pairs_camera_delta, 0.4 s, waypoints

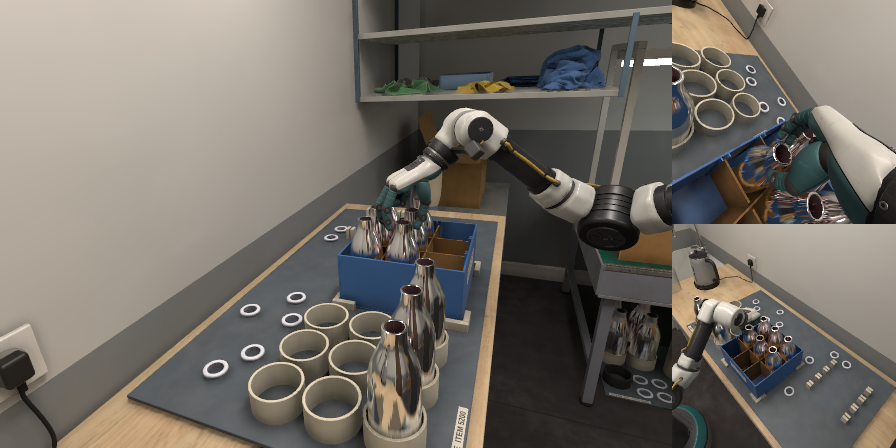R 137 -2 830, -6 94 35, -99 -1 -13, 45, tips 15 17 124, 24 76 126, 7 77 126, -10 40 66, -22 39 59. Base. Camera 1409, -5 -93 -36

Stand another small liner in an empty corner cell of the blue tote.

position x=-2 y=-27 z=-42 rotation rx=-0.2 ry=-0.3 rz=-0.1 grip=+1 thumb thumb_x=+0 thumb_y=-1 thumb_z=+0 middle middle_x=-1 middle_y=-1 middle_z=+0 little little_x=+0 little_y=+0 little_z=+0 | base forward=+0 left=+0 turn_left=+0.0
